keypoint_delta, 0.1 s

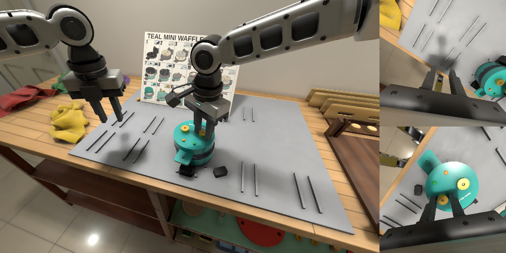R 38 299 307, 0 100 0, -65 0 76, 32. L -213 254 321, 0 100 0, 99 0 12, 32. Base. Head 1 42. Camera 405, 0 67 74, 100 0 0

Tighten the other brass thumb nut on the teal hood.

R500500501515500521485500479 L500500500 B500500500
